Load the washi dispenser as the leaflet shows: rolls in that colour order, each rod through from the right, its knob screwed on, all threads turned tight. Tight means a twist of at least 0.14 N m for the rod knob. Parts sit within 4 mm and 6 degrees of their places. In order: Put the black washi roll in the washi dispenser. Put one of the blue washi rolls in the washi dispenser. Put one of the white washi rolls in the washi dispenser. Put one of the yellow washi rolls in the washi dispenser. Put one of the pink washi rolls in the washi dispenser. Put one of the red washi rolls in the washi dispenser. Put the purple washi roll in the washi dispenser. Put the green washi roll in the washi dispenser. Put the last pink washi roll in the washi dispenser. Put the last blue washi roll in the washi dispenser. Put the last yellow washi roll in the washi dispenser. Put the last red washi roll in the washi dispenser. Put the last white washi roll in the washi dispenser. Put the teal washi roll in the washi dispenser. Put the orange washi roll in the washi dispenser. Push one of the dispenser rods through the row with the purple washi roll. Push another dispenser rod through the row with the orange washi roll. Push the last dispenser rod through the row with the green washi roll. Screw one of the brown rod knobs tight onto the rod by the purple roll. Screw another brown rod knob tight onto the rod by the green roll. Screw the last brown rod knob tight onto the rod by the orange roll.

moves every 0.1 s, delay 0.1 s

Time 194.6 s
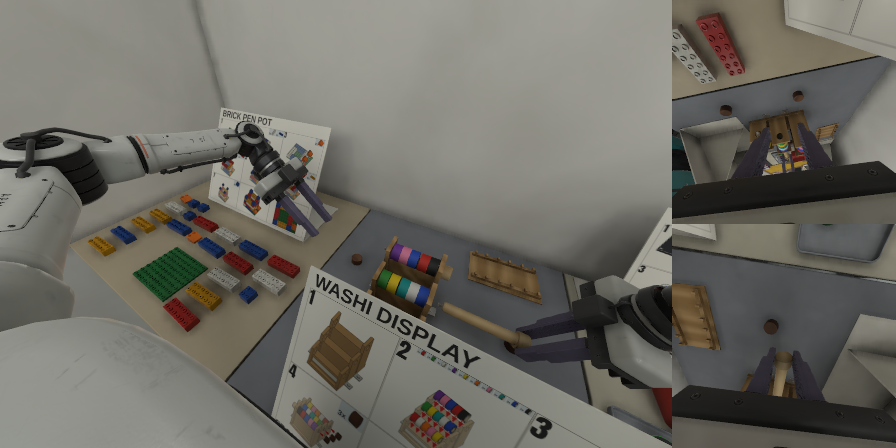C539 R586609296479595525447510416031e622521211 L492591360562572469553491584049e404534323

R486500509501500500500
R486500509
R483500510
R479500513
R477500515
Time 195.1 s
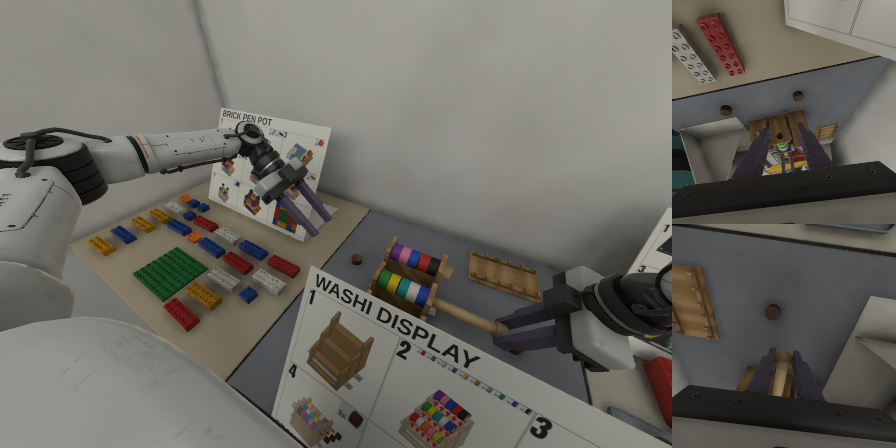C539 R578609301479595525447511416031e620520218 L492591360562572469553491584049e404534323

R476500515
R475500515
R475500515
R476500515e486495522
R477500514
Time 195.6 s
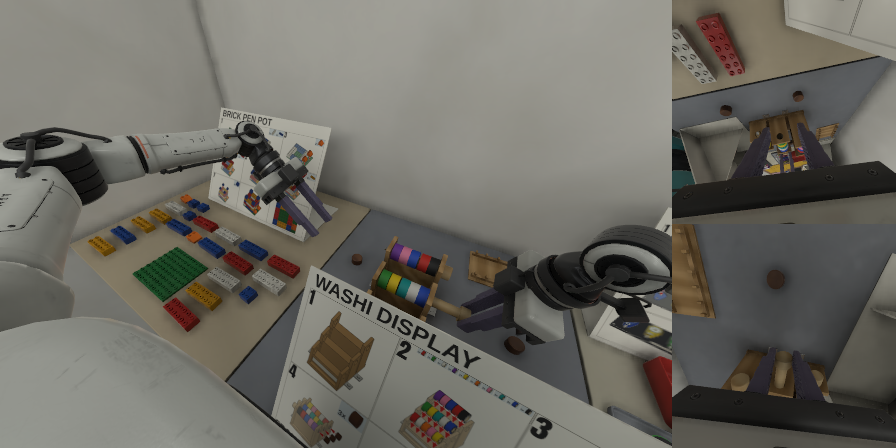C539 R564609310479595525447511416031e614519230 L492591360562572469553491584049e404534323

R482499511
R487499508
R489500507
R489500507500500500515
R493500504
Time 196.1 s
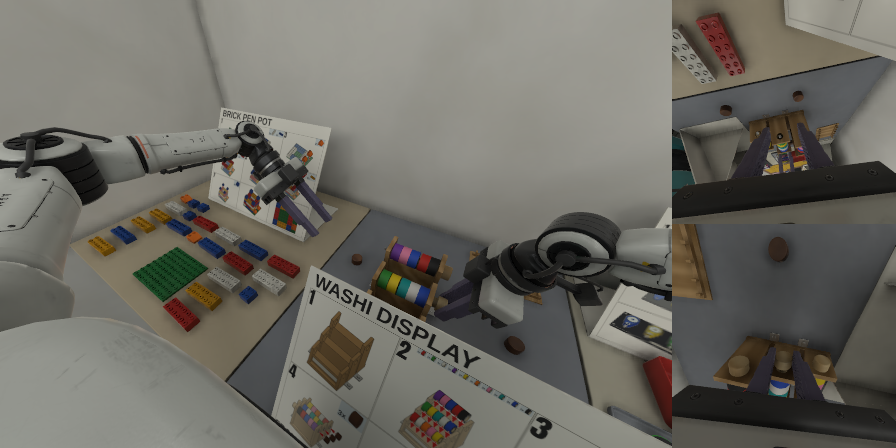C539 R556609315479595525447511416031e608517239 L492591360562572469553491584049e404534323

hold
hold
hold
hold
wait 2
R505487497 L511498489500499501500
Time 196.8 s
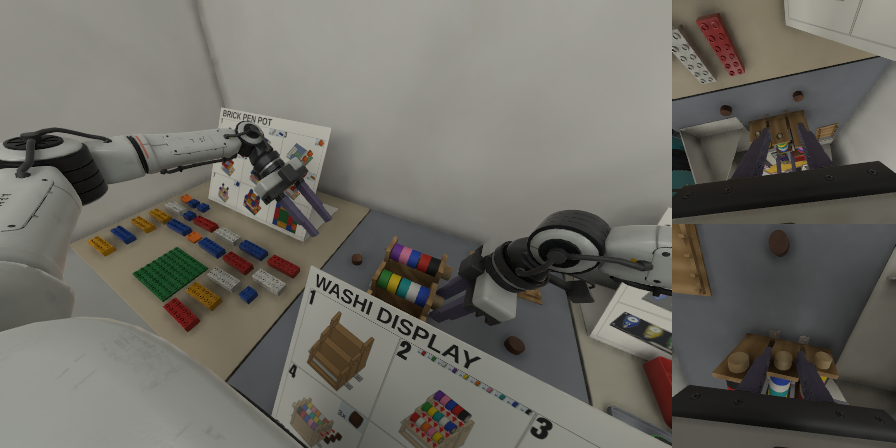C539 R555609316479595525447511416046e607517240 L492591360562572469553491584049e404534323

R511474493 L523496477500498503500
R526471486 L534493466501497504500
R541476480 L541493460501496504500
R550482477 L545494457500496504500
R555488476 L547496458500496504500
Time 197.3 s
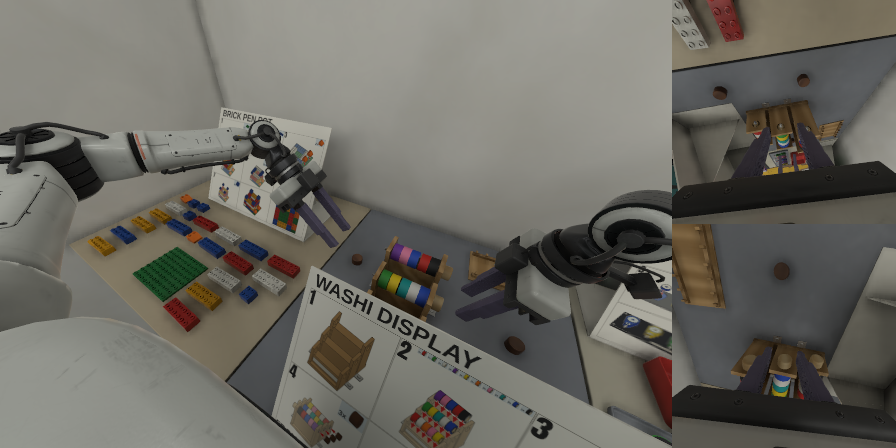C539 R566598310480595525447511416046e614514229 L506589347560575472550493587049e404532323

R557493475 L549500460500496504500
R557495475 L551503462500496504500e540484516
R557497475 L552506465500496504500e548480515
R555499476 L553509468500496504500e554482513
R545500480 L554513471500496504500
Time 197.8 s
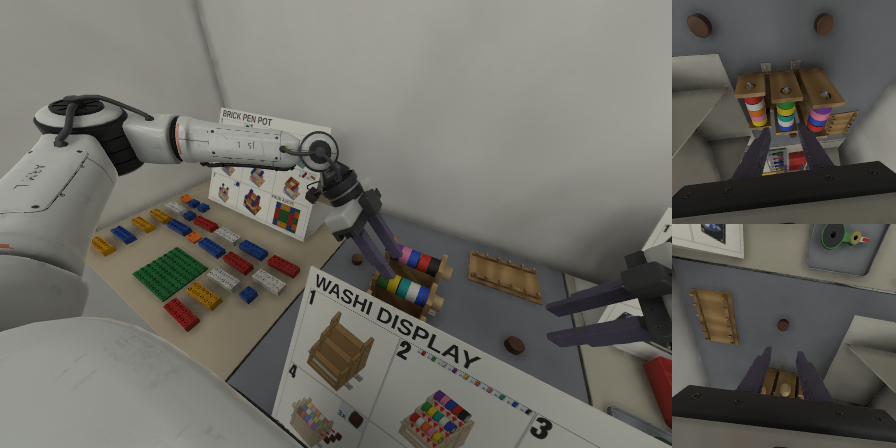C539 R596593296479594526447511416046e623519205 L533589325555580477544496590049e423524330

R533500486 L555515475501496504500
R518500493 L556519478501496504500
R506500498 L556521480500495504500
L556524483500495503500
L556526486501496503500
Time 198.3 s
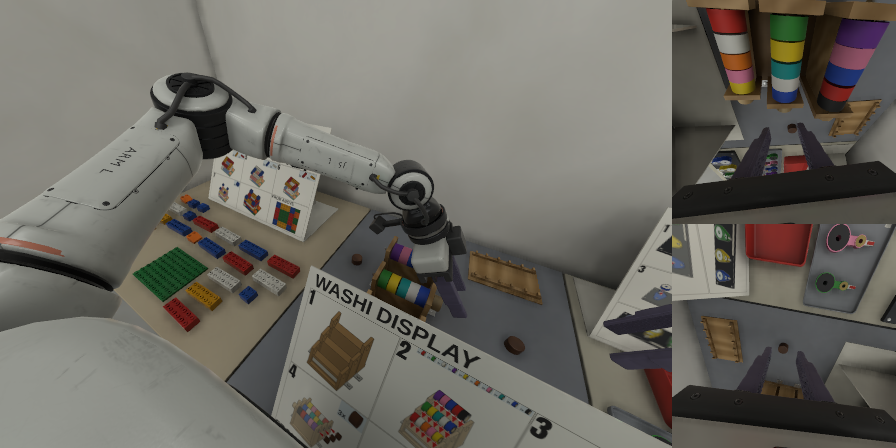C539 R611593289479594525447511416046e624522197 L563598310549585481537499593049e459519331

L557527488501496503500
L555527489501495503500
L545523492501496502500
L533517495501497501500
L517509499
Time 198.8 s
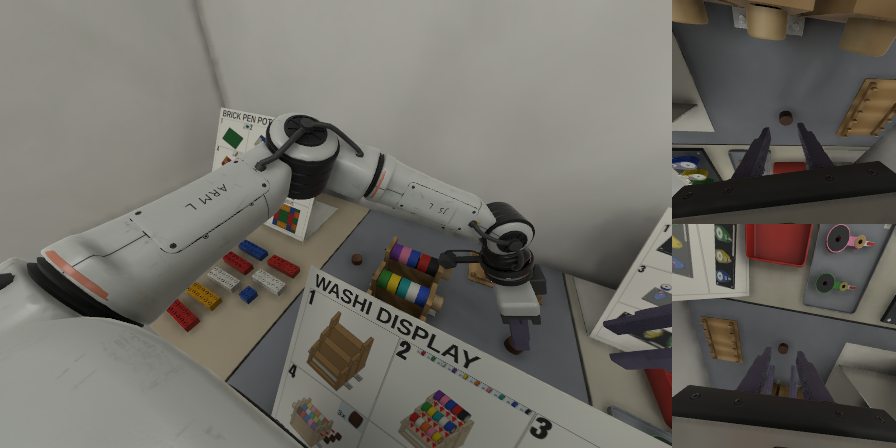C539 R611593289479595525447511416046e624522197 L592612302545588485531501595049e491529319

L505503501501499500500
hold
hold
hold
hold
L500500501
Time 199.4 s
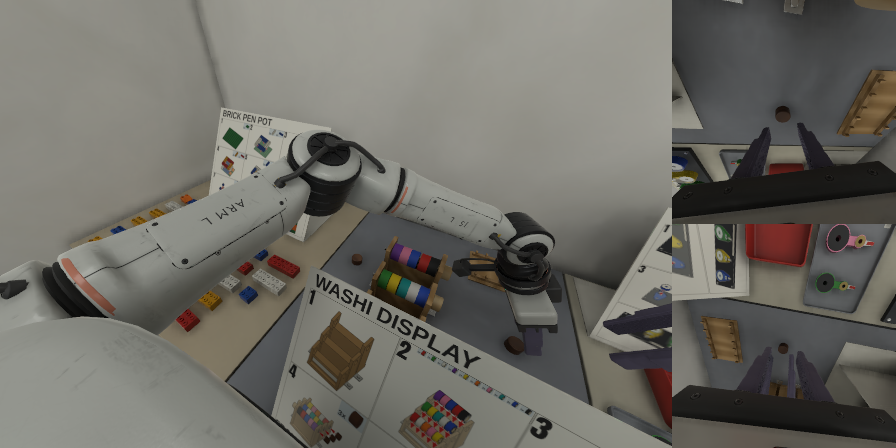C539 R611593289479595525447511416046e624522197 L597615302544589487529500596049e495532316

L501500501
L500500501
hold
hold
hold
L501513500
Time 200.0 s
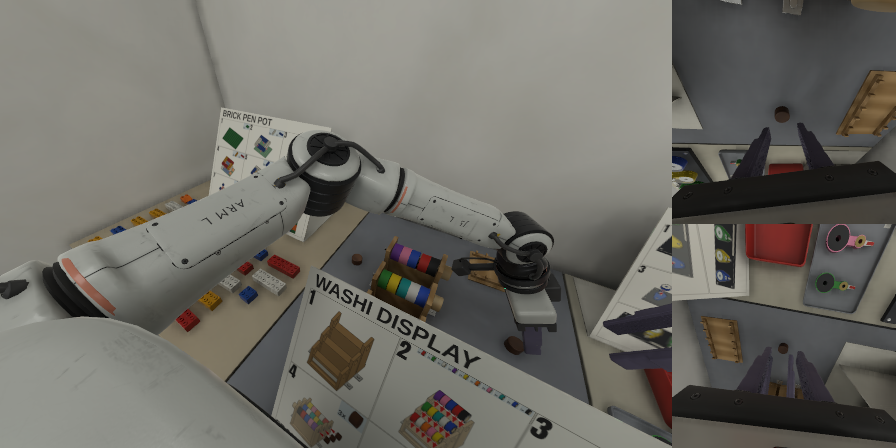C539 R611593289479595525447511416046e624522197 L597615302544589487529500596049e495532316

L501525499
L501526499
L501519500500500499500
L500510500
hold
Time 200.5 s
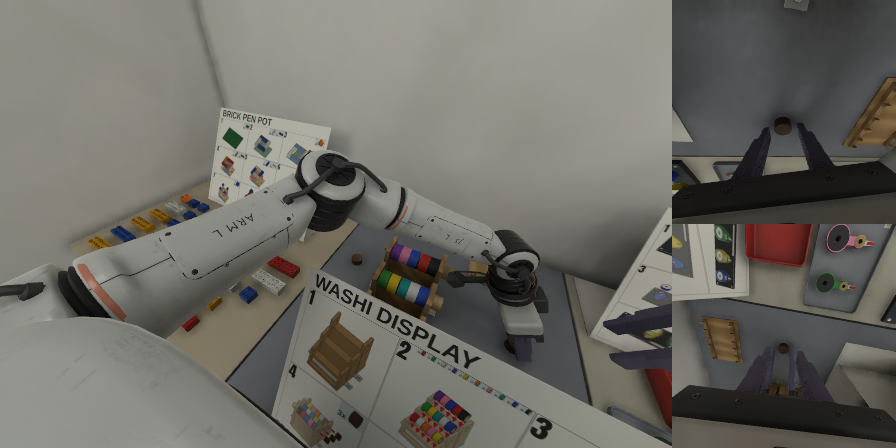C539 R611593289479595525447511416046e624522197 L597624302545588486529500596049e497538315

L500500500
L500500500500500500473
hold
hold
hold
hold
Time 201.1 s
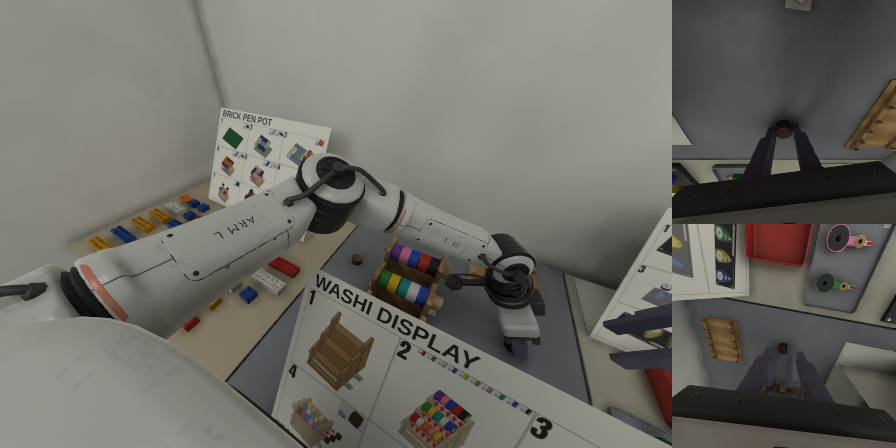C539 R611593289479595525447511416046e624522197 L597625302545588486529500596031e497538315

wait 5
L501500499
hold
L500500499
hold
hold
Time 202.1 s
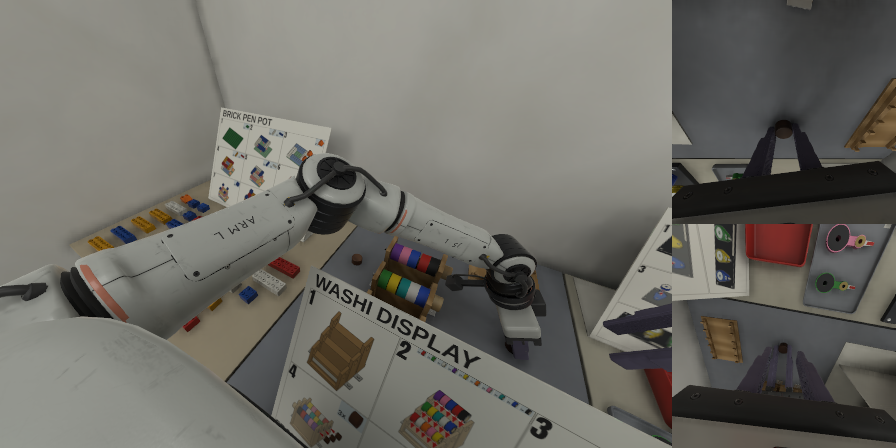C539 R611593289479595525447511416046e624522197 L597625301545588486529500596031e497538315

R498501503505493497500 L499486501501502499500
R495501507510485494500e500500494 L496471503502505498500
R491501510514477491500 L487461510506514494500
R489501512517472488500 L478459517511524490500
R487501513519470487500 L473460521513529488500
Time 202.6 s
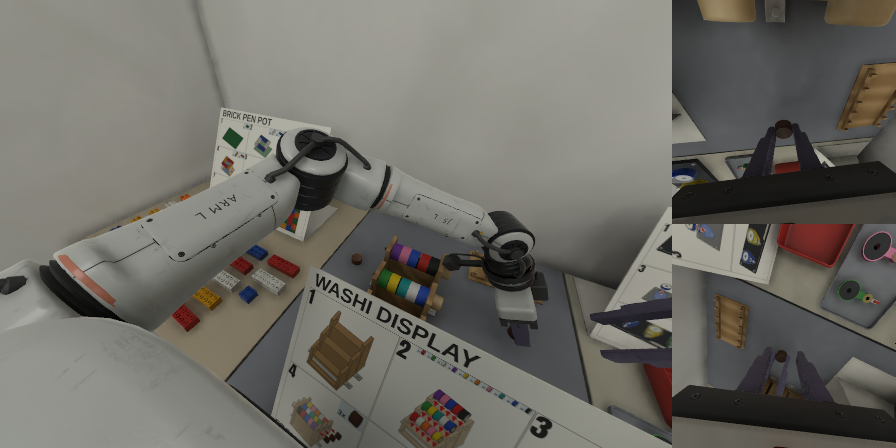C539 R608593293482592535473530408046e624522195 L593612305549586486543490590031e491532319

R487500514520470487500 L471462521514532487500
R487501513519470487500 L470463521514533487500
R487501513519469487500 L470465522514532487500
R486500513520469487500 L470467522515532486500
R486500512520470486500 L469469521516532485500
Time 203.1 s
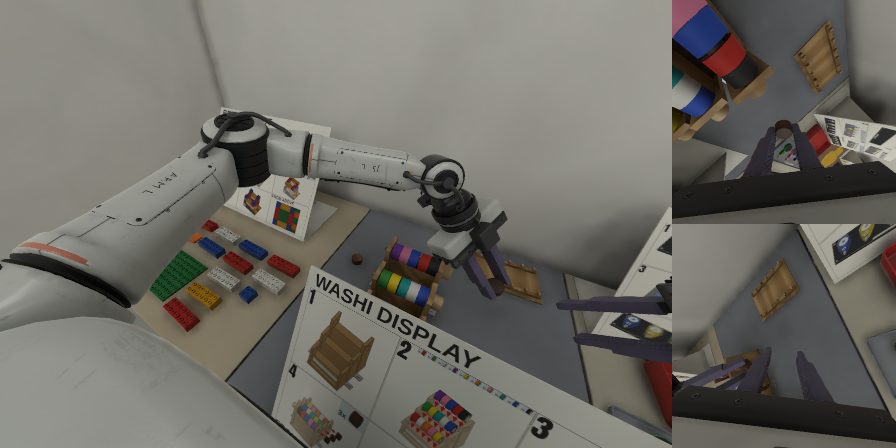C539 R601594300477580555535560428046e625528189 L577591317558577476578455544031e466530331

R486501511519471485500 L469471521517531485500
R486501512520471483500e501509499 L470474521517530484500
R486501512521472482500e500508502 L470478522518529483500
R486502511521473481500 L469482522518529483500
R486502512521475480500 L469485522519528482500
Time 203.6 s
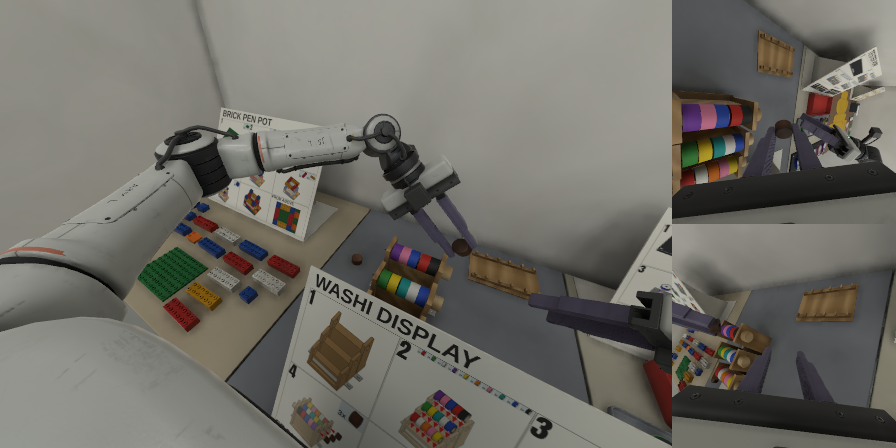C539 R594594306467566567580557484046e626533188 L560576329564568465566428481031e446536335

R486502512522476479500 L470486523519527480500
R486503511523477478500 L470491522519526480500
R486503512524479478500 L470494521520525479500
R487503512524481477500 L470496521520524478500e487512497
R487502511525482476500 L470498521519524478500e492510497
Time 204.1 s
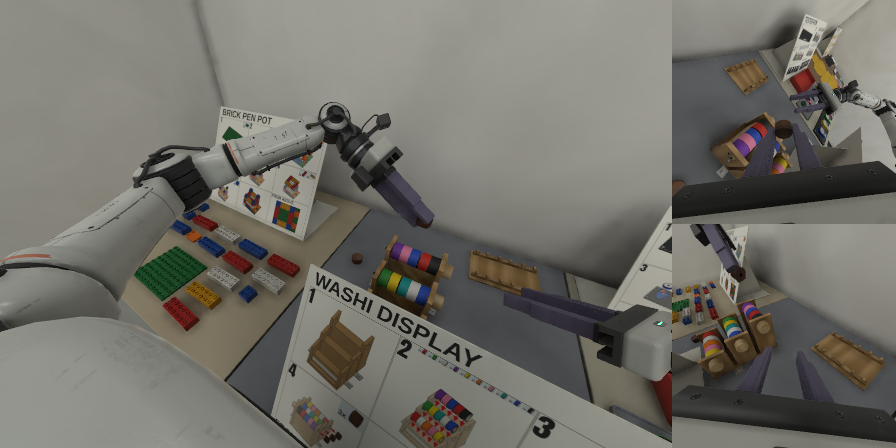C539 R586595313460551576591515538046e626542190 L544570341569557455515428432031e435545334

R487502511526483476500 L470499521520524477500e497509498
R487504511526484476500 L470504521520524478500
R487503511527485476500 L473520519518521480500
R486503511528486477500 L478538515514518483500
R486504510528487477500 L486552509509512490500
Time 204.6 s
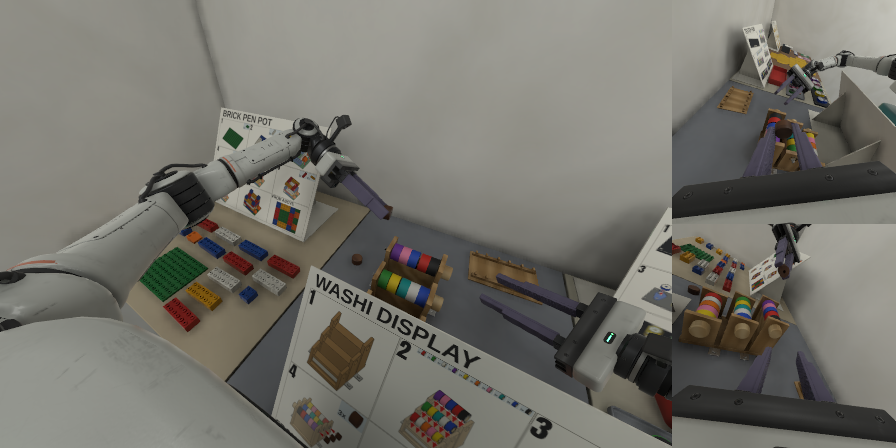C539 R579597319454531583568452555046e623560190 L528577352569546443459461418031e434552333

R486503510528487476500 L494556504505506496500
R486503509528487476500 L498549501
R486504510527487477500 L499537500501500500500
R483504513524488479500 L500520500
R481503517519491483500
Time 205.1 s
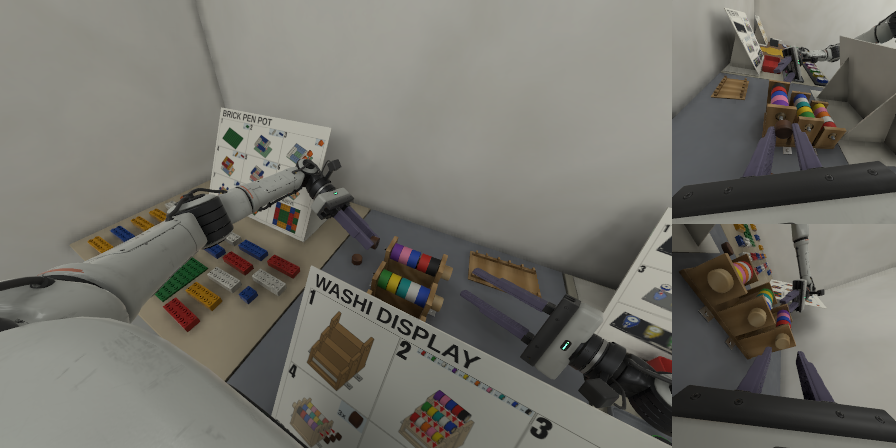C539 R571600325442511581525408531046e609586194 L525601354567544440449469420031e440562331

R482503518511495491500
R485502516504498497500
R491501510 L500500500
hold
hold
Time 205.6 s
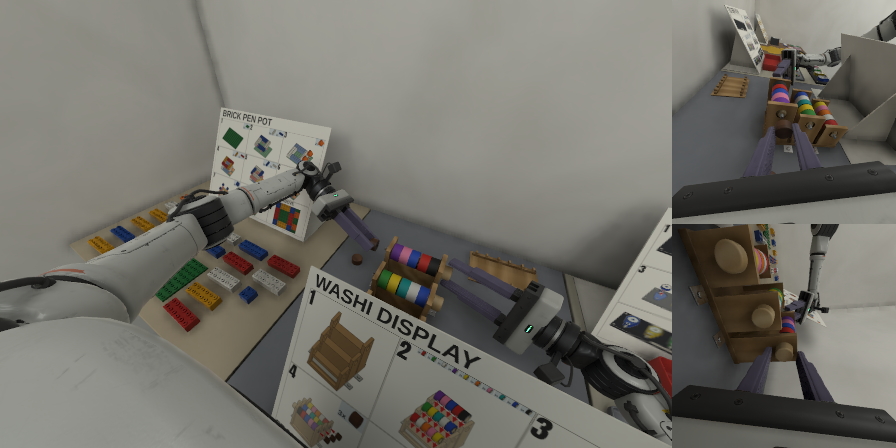C539 R563601333438507578512402518046e602593205 L525602354567545441449469420031e440562331

hold
hold
L505500498
R500500500499501500500 L510499495500500499500
L511500494
R500500500 L510500495
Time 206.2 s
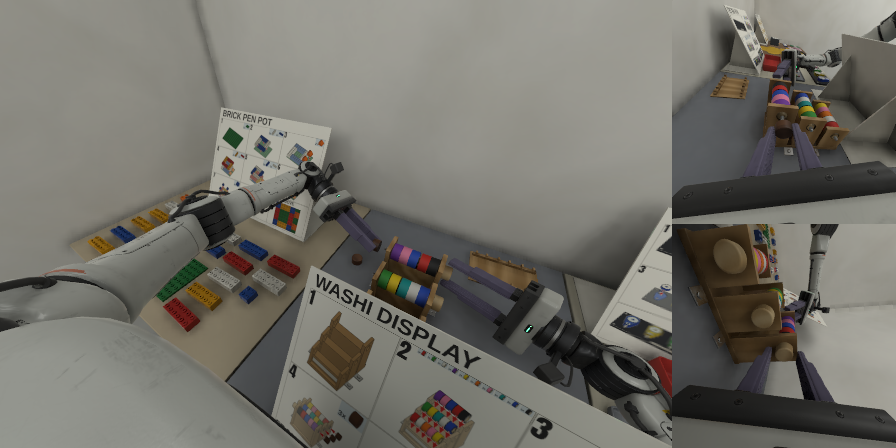C539 R564601333438508578512403519046e603592205 L527601353567544441449469420031e441563330

L508500496500499500500
L506500497
hold
hold
hold
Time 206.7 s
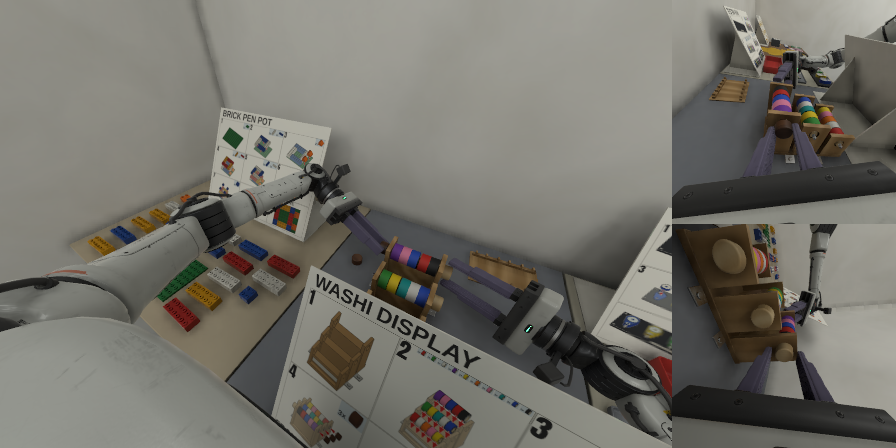C539 R564601333439508579512403519046e603592205 L531601351568544441450469419031e441564330

hold
R500500500500500500474
hold
hold
hold
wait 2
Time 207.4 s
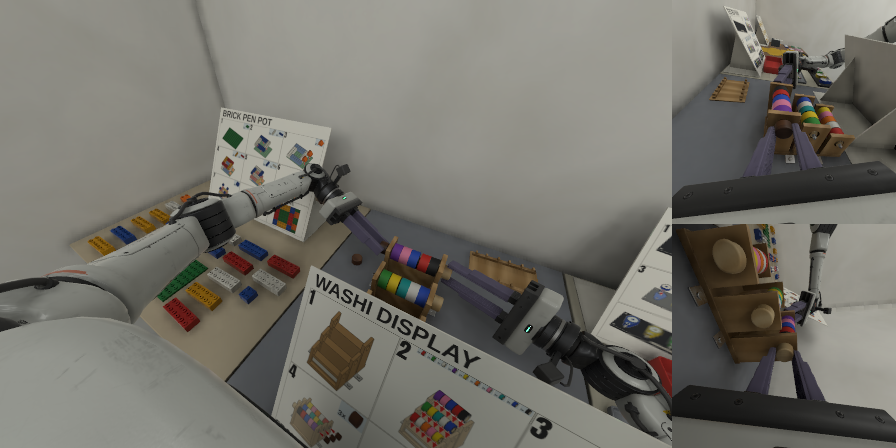C539 R564601333439508579512403519031e603592205 L531601351568544441450469419031e441564330

L500500500
L501500500
R500500500497500502500 L502500499502500498500
R499501500482500511500 L502501500514500492500
R498502500466499521500e527465513 L502501500526500484500
R498503499458499526500 L502501500532500480500
R498502499456500527500 L502500500533500479500
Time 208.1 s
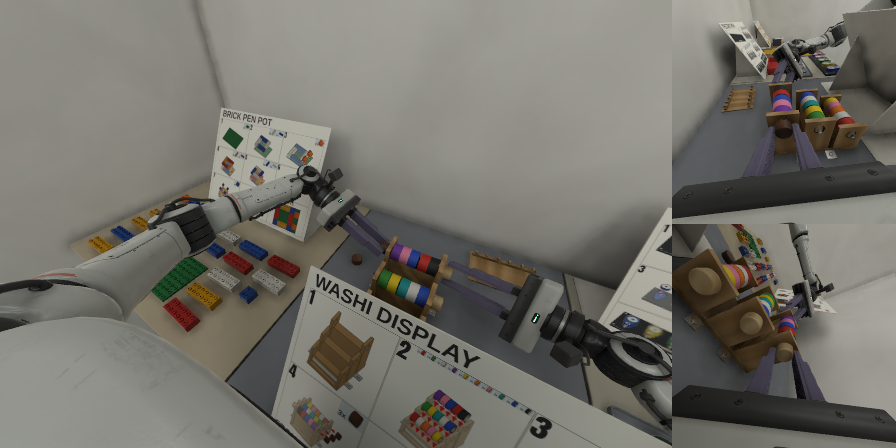C539 R564601333435520573531420551031e609584207 L531601351575547454447501415031e432565329

R497502499455501527500 L502500501533501479500
R497502498455501527500 L502500501534501479500
R497501498455501527500 L502499500534501480500e475513481
R497501498455501528500 L501499500533500480500
R497500499455501527500 L501499501533501480500
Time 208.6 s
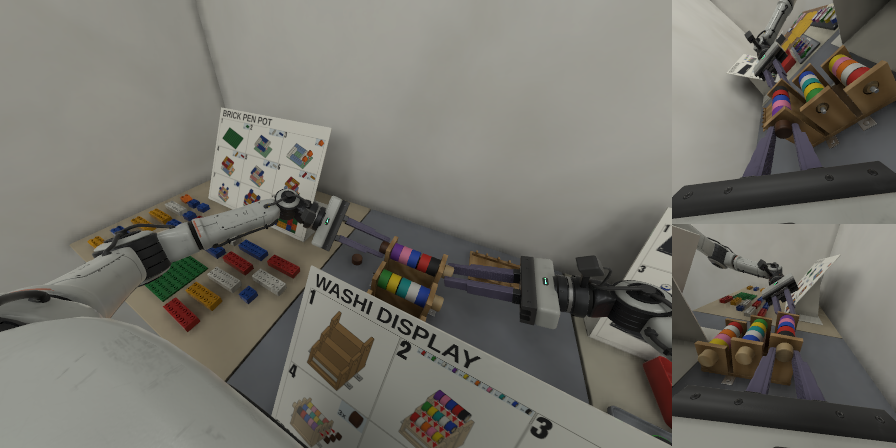C539 R563602331419534547552506585031e613570223 L532601352592533481462569439031e413573319

R497499500457501526512 L501499501533501480512
R498499500472501516500 L501499501521501487500
R498499501490501506500 L500500500508501495500
hold
R500500500500501500500
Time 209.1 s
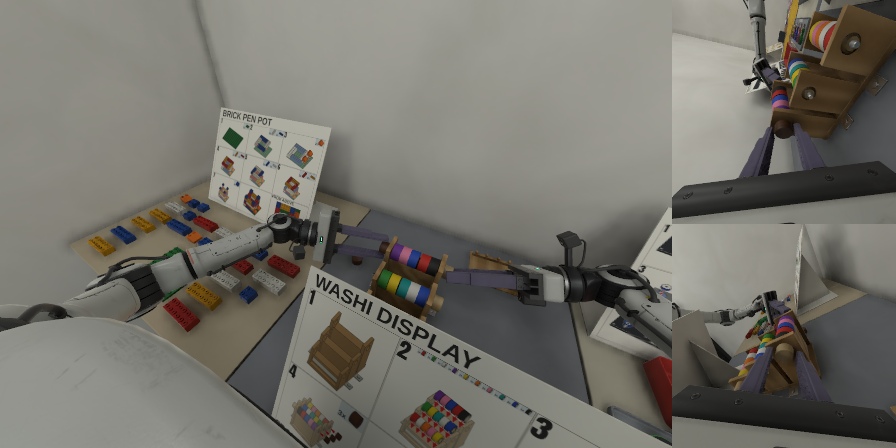C539 R562601331409527532542561567043e606567238 L532601352598516490482594471043e410584309

hold
R501501500502500498500 L501500500498500502500
R501502501517500489500 L501501499487500508500
R501501502535500479500e520501469 L501501499473499516500
R501501502543500474500 L500501499467499521500
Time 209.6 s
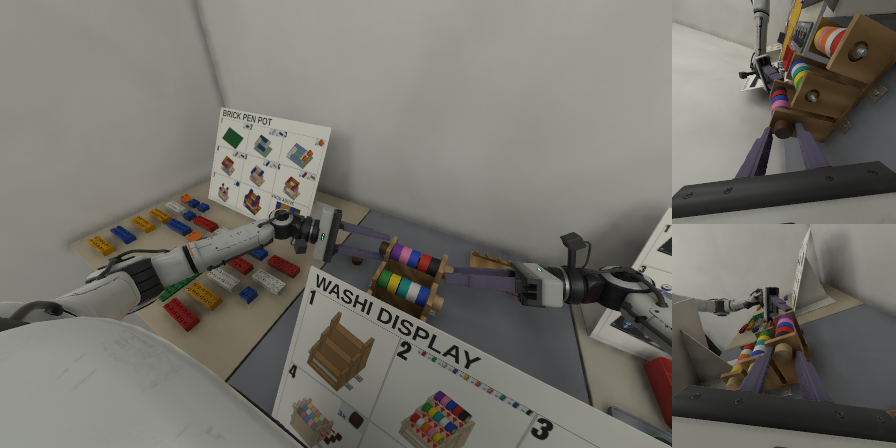C539 R563602331413531538548543576043e608567234 L533601352597523487474587458043e410581311

R502500502544500473500 L499502500466500522500
R502500502545500473500 L498502500466500521500
R501499502545500473500 L499501499466500521500
R501498502544500473500 L499501498466500521500
R501497502544500473500 L500500498466500521500
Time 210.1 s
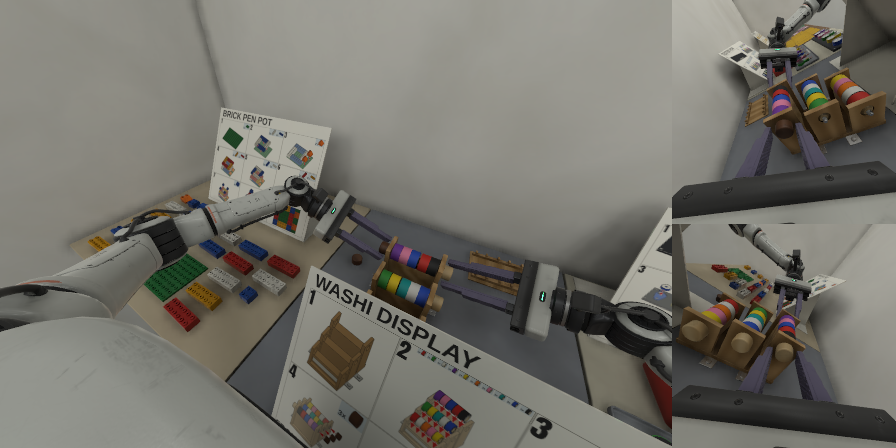C539 R563602332430529566545447572043e614574215 L532602351582545464449529419043e420569324

R501498502545499473500 L500500498466500521500
R501498502543499474477 L500499498468500520477
R501500501528500483500 L499500499480500513500
R500500500 L499500499493500505500
hold
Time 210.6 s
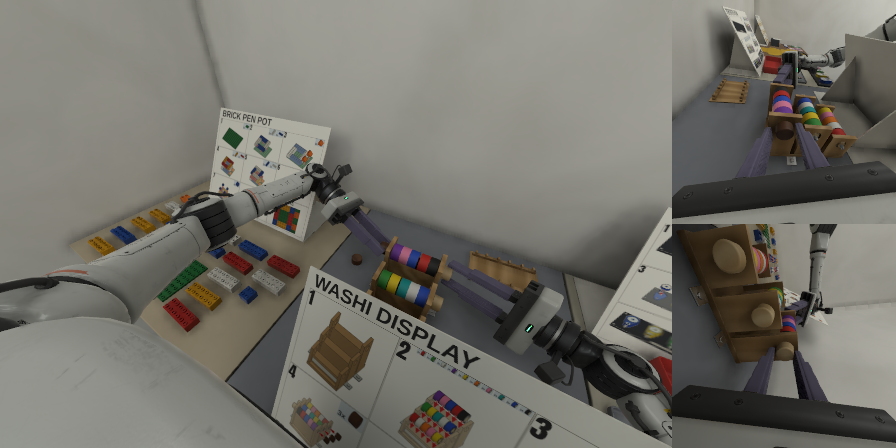C539 R564601333438508578512403519031e603592205 L532601350567545441449469419043e441563330

R499499500500500500500
hold
R499500500498500501500 L500501501502500499500
R499501499484500510500 L501501501512500492500
R499501499467500521500 L501501502525499485500
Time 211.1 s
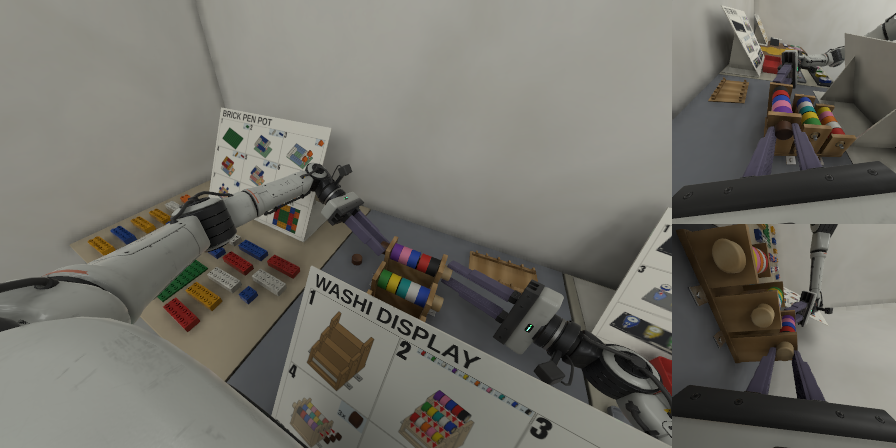C539 R564601333438510578515404523031e603592205 L532601351568545442448473419031e441563330

R498502499458500526500 L501501502532499481500
R498502498456500527500 L501501502534500479500
R498502498455501528500 L501500501534500479500e462510483
R498502498455501528500 L501500501534500479500
R499501498455501527500 L501499501534501480500
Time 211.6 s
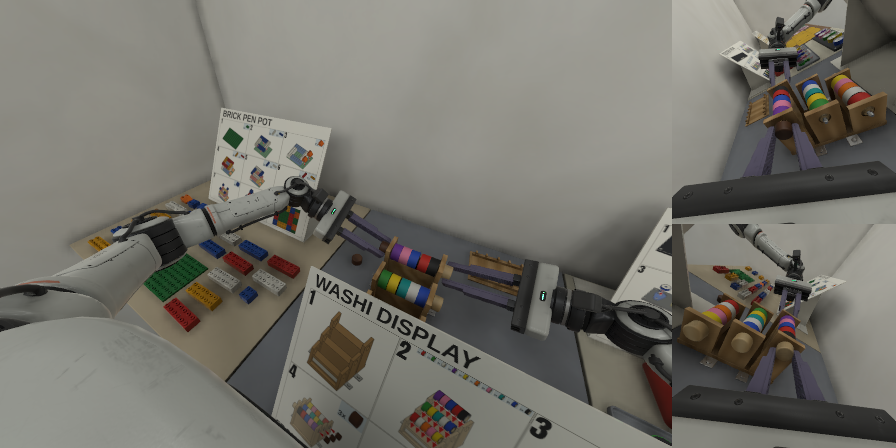C539 R563602332426532559549466580031e613575215 L532602351586542471453543423031e419569324

R499500498455501527500 L501499501534501480500
R499499499456501527500 L501499501534501480500
R499499499457502526512 L500499501533501480512
R499499500471502517500 L500500501522501487500
R501499501489501506500 L500500501509501495500
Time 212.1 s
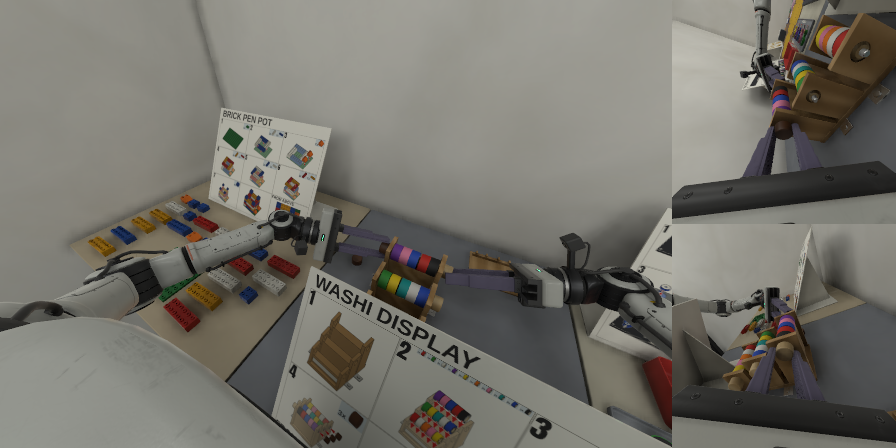C539 R562602330410528533543557570031e607568235 L533601352598518491480592466032e409581311

R501500501498501501500
R500501500501501499500 L500500499499501501500
R500502501516501490500 L500501499488501508500
R501502502534500480500 L500501499474500516500
R503501502543500474500e520505462 L500501499468500520500
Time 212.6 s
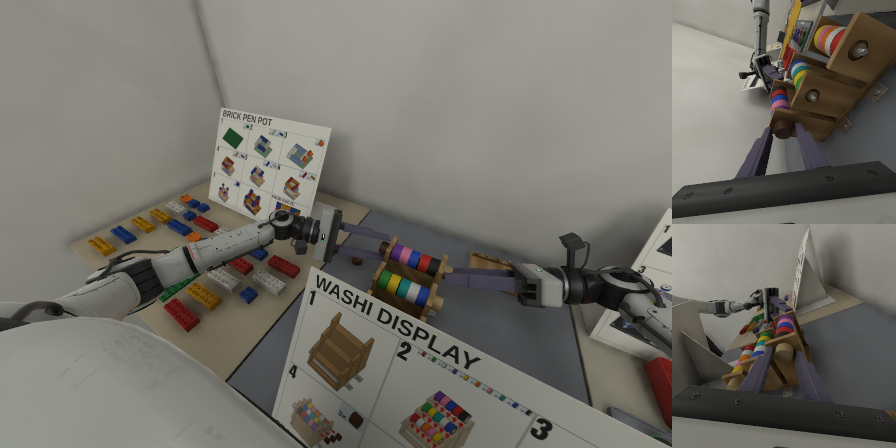C539 R562602331412531537548545576043e608568235 L533601352597523488474587459043e410581311

R503500502544500473500 L499502499466500521500
R502500502544500473500 L498502499466500521500
R501499502545500473500 L499501498466500521500
R501498502545500473500 L499501498466500521500
R501498502545500473500 L499500499466500521500
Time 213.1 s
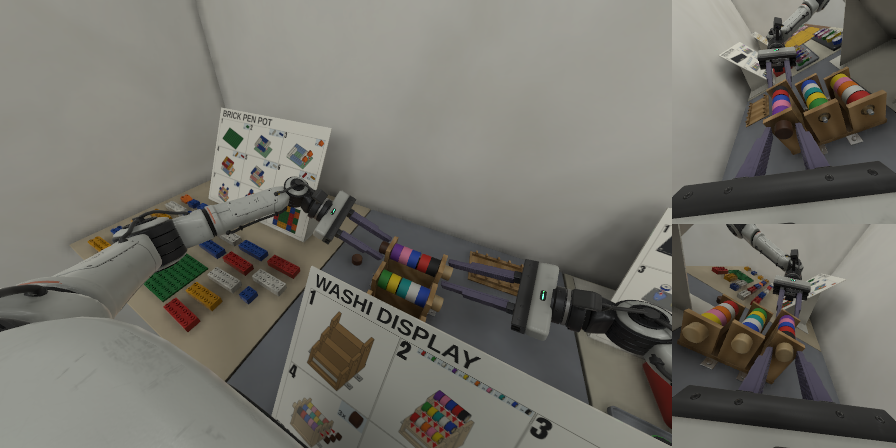C539 R563602332430530565546449573043e614574215 L532602351582544465449530419043e419569323

R501498502545500473500 L499500498466500521500
R500498501543500473477 L500500498467500521477
R501499501529500482500 L500500499478500514500
R501500500512500493500 L500499499492500505500
hold
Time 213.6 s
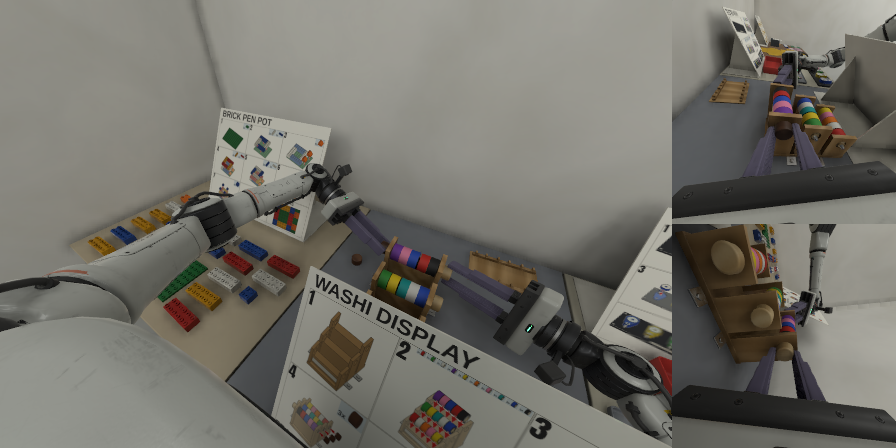C539 R564601333438508578512403520031e603592205 L532601351567544441449469419031e442563330

R500500500499500501500
R500500501485500509500 L500501501511500494500
R499501500468500520500 L500502502525500485500e460504494
R498502498459500526500 L500501502532500480500
R498502498456500527500 L501501502534500480500
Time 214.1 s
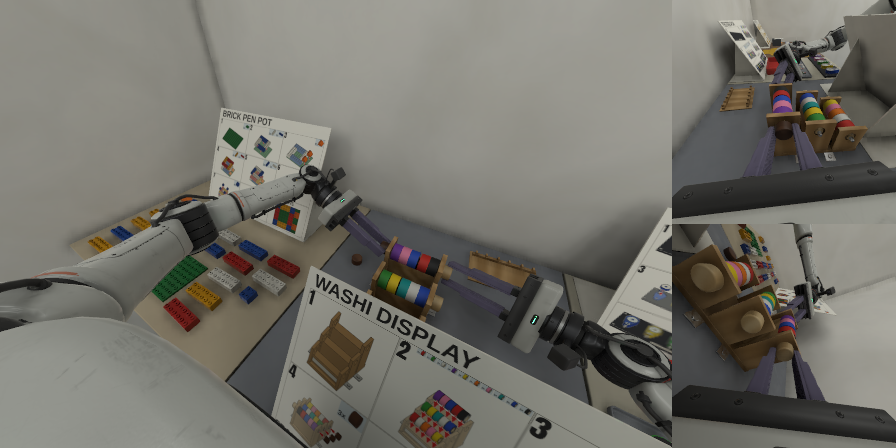C539 R564601333435519574530417548031e608586207 L532602351574547452447497415031e433564329

R499502498455501528500 L501500502534500480500
R498502498455501528500 L500500502534500479500
R499501498455501527500 L500499502535501479500
R499501498455501527500 L500499502534501480500
R499500498455501527500 L500499502534501480500
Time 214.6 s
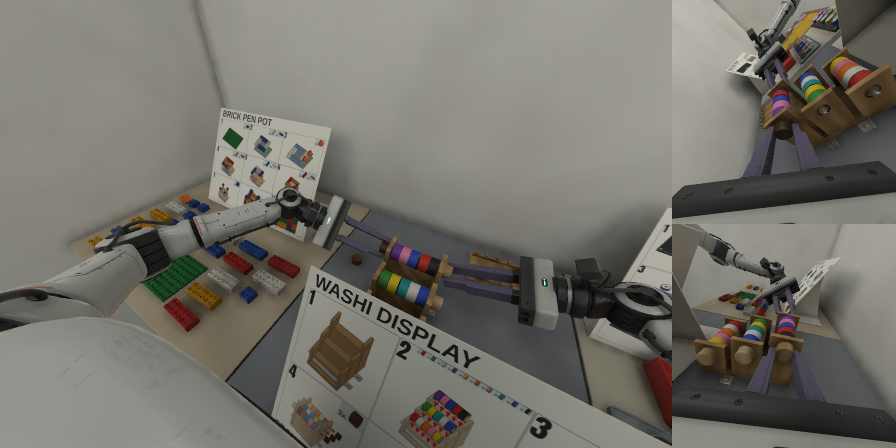C539 R563602331419534548552503585031e613571222 L533601352592535480461567437031e413571319

R499499498456501526500 L500499501534501480500
R500498499469502518500 L500499501524500486500
L499500501510500494500
R501500501498501501500
R501500501
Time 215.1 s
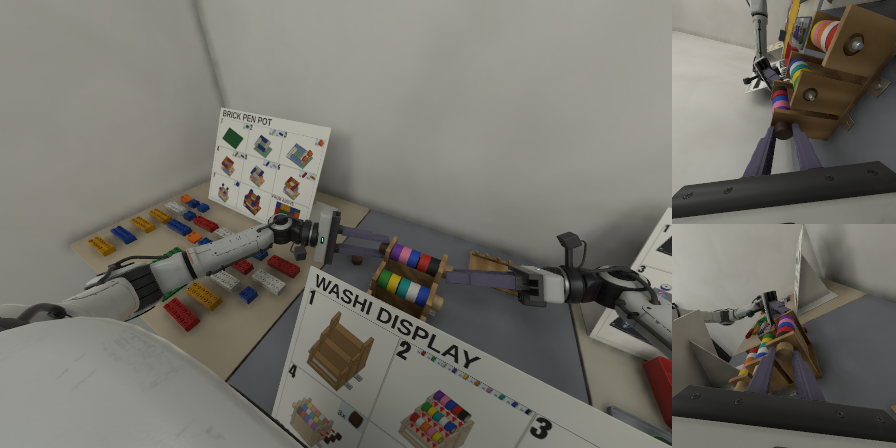C539 R562601330409527532542561567031e606568237 L533601352598516491482594470031e410583309

hold
R501500501500501499512 L499501501500500501512
hold
hold
L500500500500501500500
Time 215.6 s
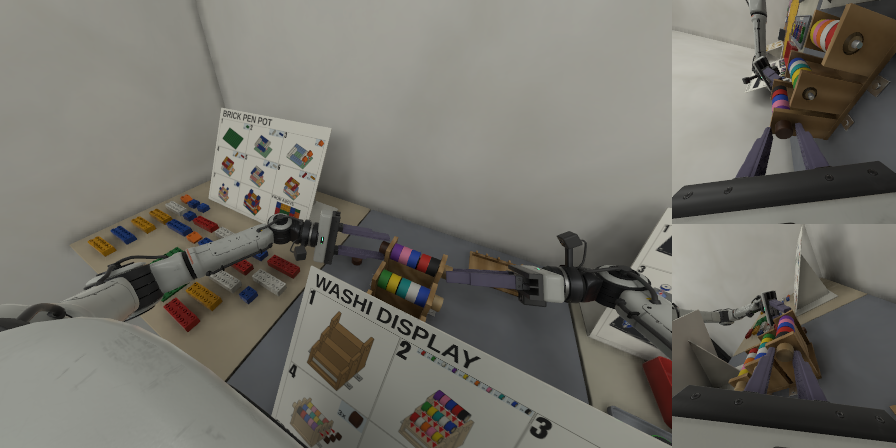C539 R563601331410527533543561567043e606568237 L533601352598516491482594470043e410583309

hold
R500502500513500492500 L501500499490500506500
R500502501532500481500 L500501499476500515500
R502501502542500474500 L499500499468500520500
R502500502545500473500e515509463 L499501499466500521500
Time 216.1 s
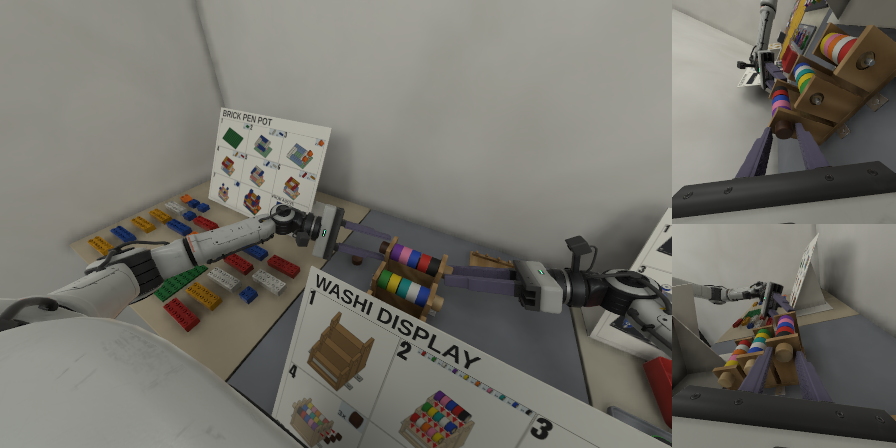C539 R563602331416533542551528581043e609569231 L533601352595528485469581450043e410578313

R502499502545499473500 L499502499465500521500
R501500502544500473500 L499502499465500521500
R501499502544500473500 L499501498466500521500
R501498502545500473500 L499500498466500521500
R501497502545499473500 L500500498466500521500
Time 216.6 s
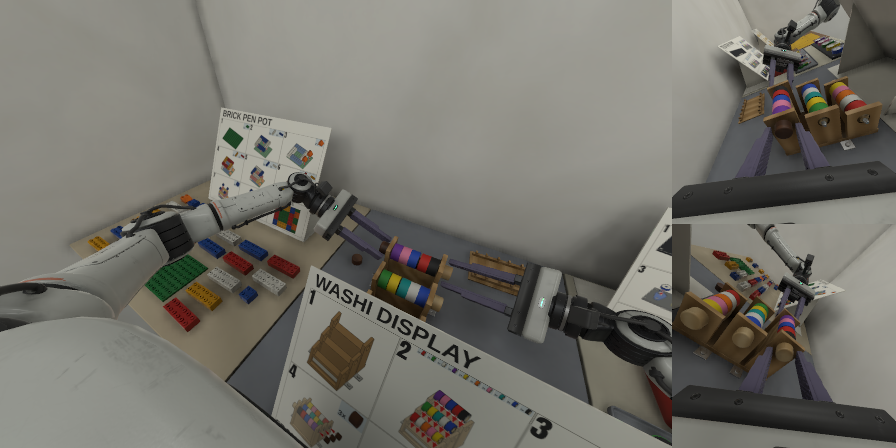C539 R564601332433526569540435564043e613578212 L532602351579546460448517416043e422567325

R500498502544499473477 L500500498467500521477
R501499501531500481500e471534490 L500499498477500515500
R501500500513501492500 L499500499491500506500
L499500500
R499500500 L500500501500500500500
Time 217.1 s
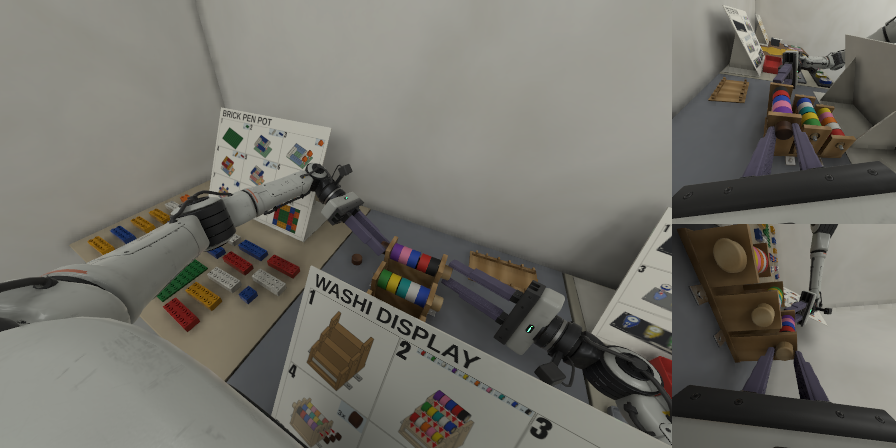C539 R564601333439508579512403519031e601594205 L532601350567545441450469419031e441563330

L500500501
L500500501501500500500
R499501500487499508500 L500501501510500494500
R498502499470499519500 L501501502523500486500e462502494
R498502499459499525500 L500501502531500481500
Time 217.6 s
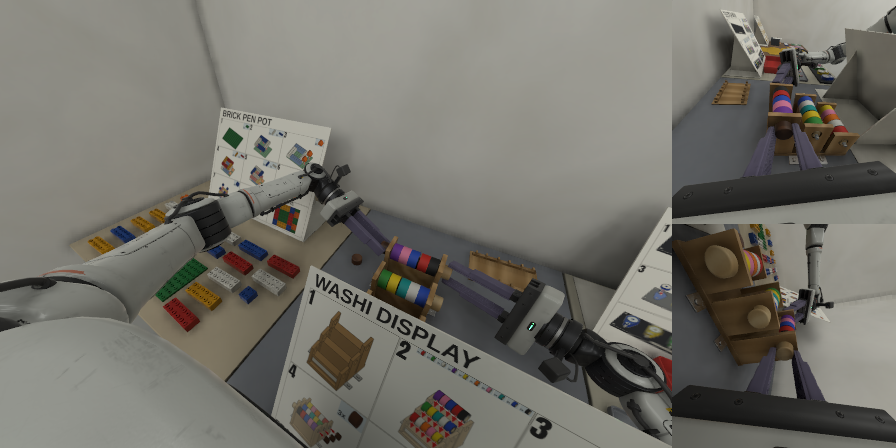C539 R564601333437513577521408532031e602592205 L532601351570546446448482417031e439563330

R497502498456500527500 L500500502533500479500
R498501498455501527500 L501500502534500479500
R498501498455501527500 L501500502534500479500
R498501498455501528500 L500499502534500479500
R498500498455501528500 L500499502534500480500
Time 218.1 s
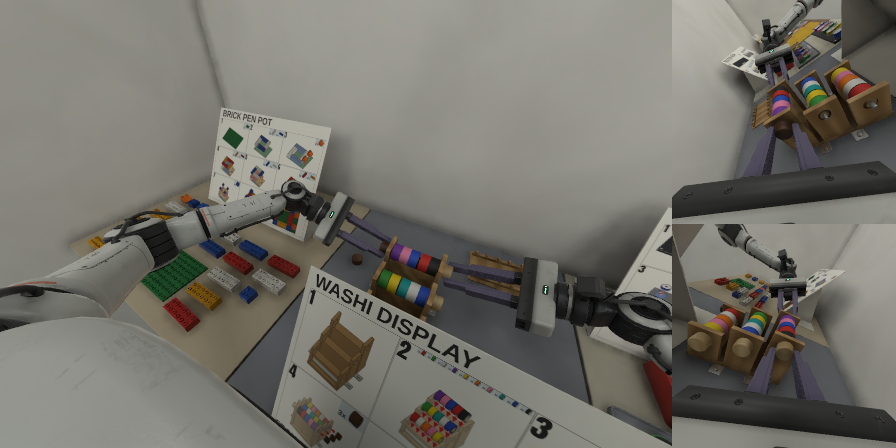C539 R563602331424534555551481584031e612575217 L533601351588539474455554428031e416568322

R499499499455502527500 L500498502534500480500
R499499499456502526512 L500498502534501479512
R499499500468502519500 L499500501525500485500
R500500501486502508500 L499501501511500493500
hold
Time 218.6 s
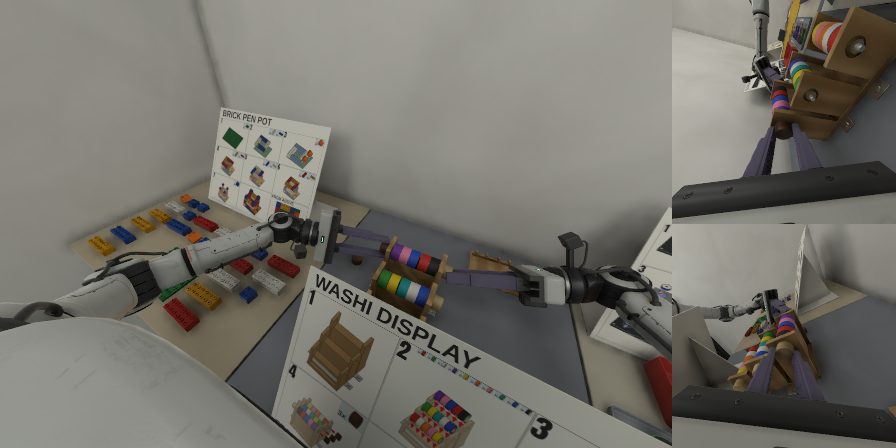C539 R562601330409527532542560568038e605569236 L533601352598517491481593469036e409582310

R500501501500501500500
R501501501512500493500 L501501499490501506500
R501502502530500481500 L501501499477501514500
R502501502541501474500 L499500499469500520500
R502500502545500473500 L499501498466500521500
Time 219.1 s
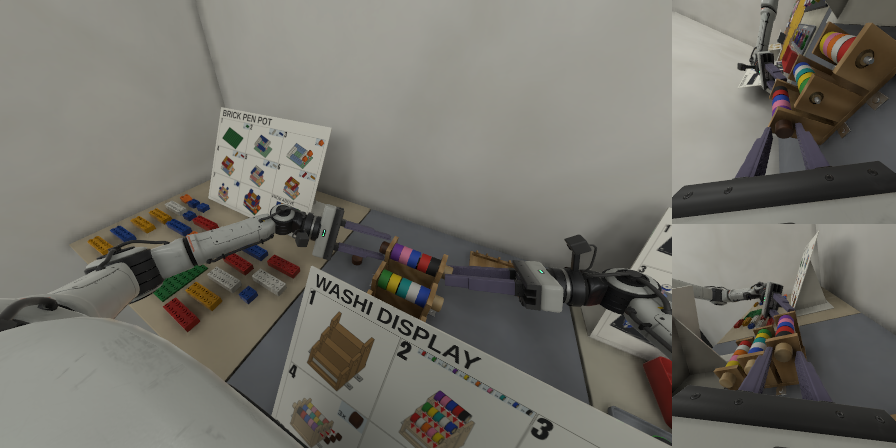C539 R563602331415533541551530580043e608570231 L533601352595527485470581451043e410578314

R502499502545500473500e510512464 L499502499465500521500
R502499503544500473500 L499502499465500521500
R502499502544500473500 L499501499466500522500
R501498502545499473500 L499501498467500522500
R501498502545499473500 L499500498467500521500
